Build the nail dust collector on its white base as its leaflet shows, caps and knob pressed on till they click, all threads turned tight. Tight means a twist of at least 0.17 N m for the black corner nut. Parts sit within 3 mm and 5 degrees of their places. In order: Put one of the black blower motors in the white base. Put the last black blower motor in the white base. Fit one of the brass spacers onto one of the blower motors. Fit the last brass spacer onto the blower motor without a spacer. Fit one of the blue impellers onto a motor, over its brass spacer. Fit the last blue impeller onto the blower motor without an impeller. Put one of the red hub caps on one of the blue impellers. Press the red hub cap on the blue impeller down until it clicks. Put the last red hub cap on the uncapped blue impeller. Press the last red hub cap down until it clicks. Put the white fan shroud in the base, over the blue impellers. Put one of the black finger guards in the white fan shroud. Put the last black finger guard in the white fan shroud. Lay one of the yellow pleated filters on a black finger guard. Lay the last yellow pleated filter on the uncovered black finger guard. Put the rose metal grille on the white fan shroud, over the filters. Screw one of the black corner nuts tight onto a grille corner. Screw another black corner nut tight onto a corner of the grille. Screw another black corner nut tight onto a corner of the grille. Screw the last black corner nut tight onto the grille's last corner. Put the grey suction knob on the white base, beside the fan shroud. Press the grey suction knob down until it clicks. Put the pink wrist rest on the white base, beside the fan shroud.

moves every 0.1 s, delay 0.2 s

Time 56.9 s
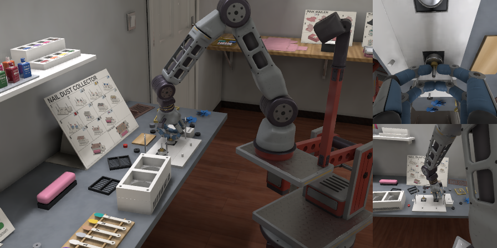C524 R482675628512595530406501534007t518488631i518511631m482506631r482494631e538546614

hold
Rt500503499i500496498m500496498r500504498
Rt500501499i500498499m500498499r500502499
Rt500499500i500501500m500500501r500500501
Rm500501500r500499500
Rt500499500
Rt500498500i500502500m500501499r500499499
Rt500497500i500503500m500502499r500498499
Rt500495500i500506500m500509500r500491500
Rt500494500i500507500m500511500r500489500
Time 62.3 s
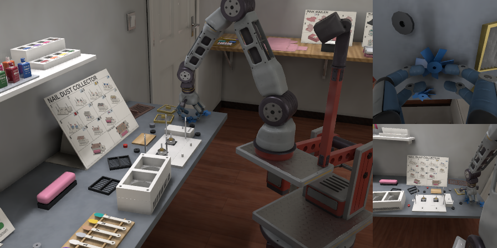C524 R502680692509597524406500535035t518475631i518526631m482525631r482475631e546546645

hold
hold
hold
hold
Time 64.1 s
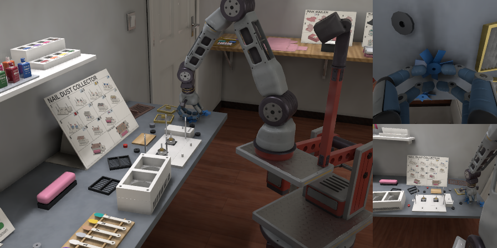C524 R502681692509597524406500535026t518478630i518519630m482509630r482492631e546546645

Rt500507499i500494498m500495496r500505496
R500501501t500507499i500493498m500494496r500507496
Rm500495497r500505497
hold
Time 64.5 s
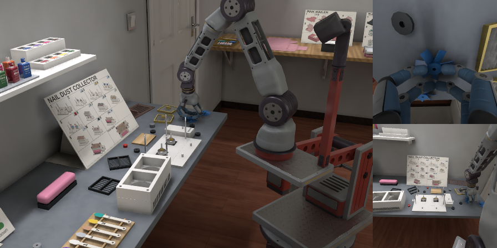C524 R502681692509597524406500535022t518481630i518519630m482507630r482494631e546546645

hold
R500493500
R499483498
R497468491
R494459482t500505497i500492496m500494497r500506496
R490455468
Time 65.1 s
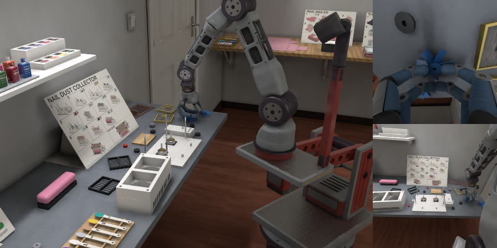C524 R502678692509597524406500535022t518481631i518519631m482507630r482495630e548545644

R486458457
R484461448
R483465445
R482470442
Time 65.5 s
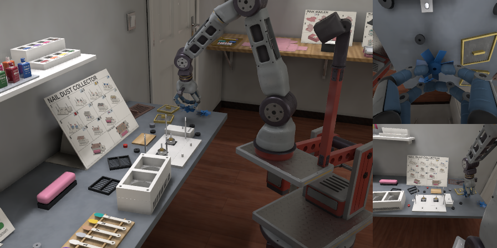C524 R499661681508597524406500535022t518481631i518519631m482507630r482495630e557539634

R481476440
R481483438
R481490437
R481504438500499500500
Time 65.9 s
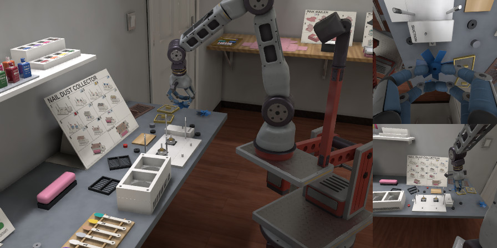C524 R492648658508597525406499535022t518481631i518519631m482507630r482495630e563537624

R482518443
R487534458
R492542475
R497540490
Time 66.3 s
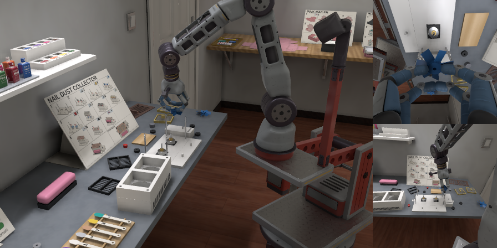C524 R484649634508596525406499534022t518481631i518519631m482507630r482495630e559538618

R499529497499500500500
R500515500
hold
hold
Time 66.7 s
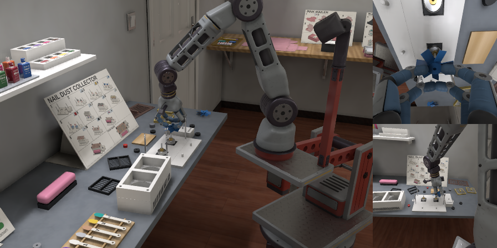C524 R482663627509596525406500534022t518481631i518519631m482507630r482495630e548541616

hold
R500500500499500500500
R500501499498500500500
R499501499497500501500
R499502499
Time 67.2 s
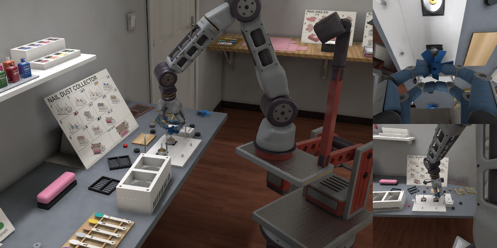C524 R482665627508597524406500534022t518481631i518519631m482507630r482495630e548542616

R500502500
R500503500
R500503500
R500504500
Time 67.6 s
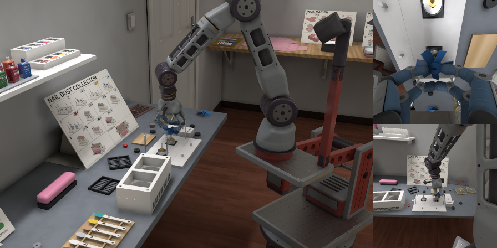C524 R482665627508597522406500534022t518481631i518519631m482507630r482495630e548542617

R501504500
R500505500
R500505500
R500506500
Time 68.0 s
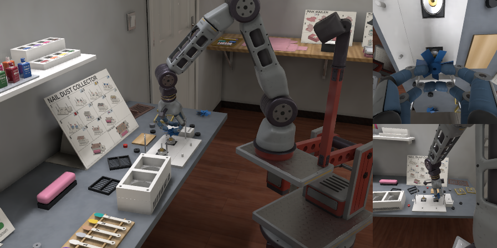C524 R482667627508597522406500534022t518481631i518519631m482507630r482495630e547542617

R500505500
R500506500
R500505500
R500506500
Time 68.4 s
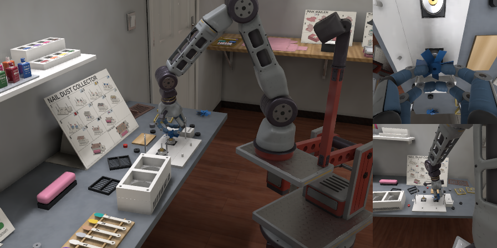C524 R482669627508597522406500534022t518481631i518519631m482507630r482495630e545543616

R500506500
R500506500
R500504500
R500500500
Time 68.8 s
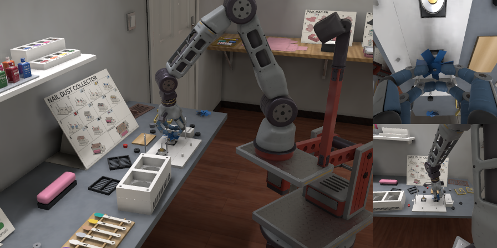C524 R482671627508597522406500534022t518481631i518519631m482507630r482495630e544543616

hold
hold
hold
hold
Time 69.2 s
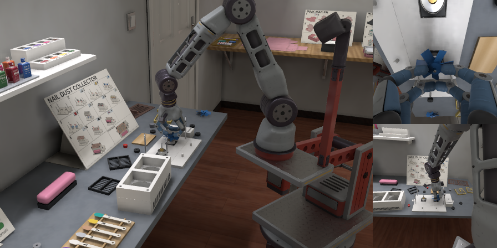C524 R482672627508597522406500534022t518481631i518519631m482507630r482495630e543544616

hold
Ri500493497m500495497r500505497
Rt500502499i500497499m500497499r500503499
Rt500499500i500499500m500499500r500501500
Ri500501500m500501500r500499500
Rt500499500
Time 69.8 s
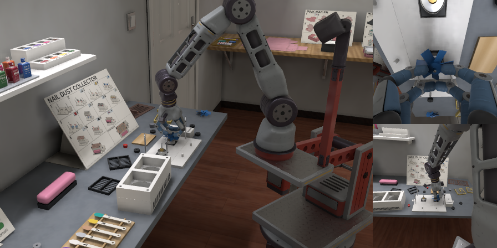C524 R482672627508597522406500534022t518481631i518519631m482507630r482495630e543544616

Rt500498500i500502500m500501499r500499499
Rt500497500i500504500m500507500r500493500
Rt500495500i500507500m500513500r500486500
Rt500492502i500510500m500515501r500483501
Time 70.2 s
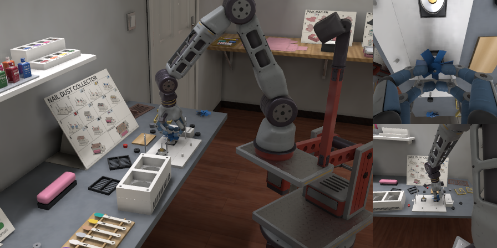C524 R482672627508597522406500534024t518480631i518520631m482508630r482493630e543544616

Rt500495500i500507500m500511500r500487500
Rt500499500i500503500
Rt500501499m500503500
Rt500502500i500498500
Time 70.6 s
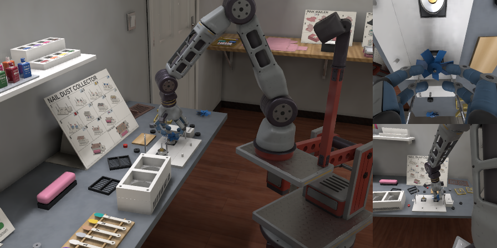C524 R482672627508597522406500534041t518473632i518529631m482523631r482477631e543544616

Ri500497500
Rt500501500i500497500
Ri500497500
hold
